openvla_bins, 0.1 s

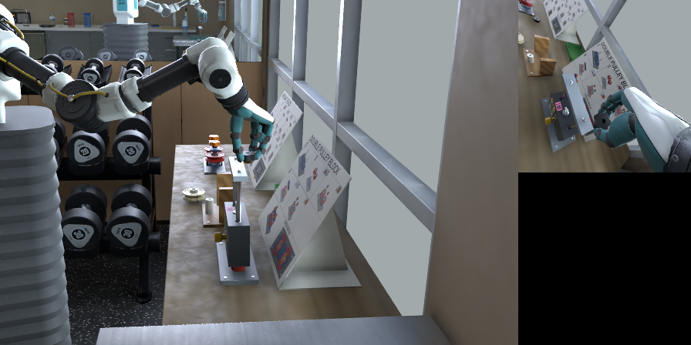R -24 -41 1342, -2 96 29, 69 -20 70, 24, tips 15 26 124, 24 64 125, 6 66 125, -10 42 56, -22 41 51. Base. Camera 661, 2 -95 -30

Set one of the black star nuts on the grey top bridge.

125 128 132 128 128 128 26 128 128 128 128 128 128 128 128 128 128 128 128 128 128 128 128 128 128
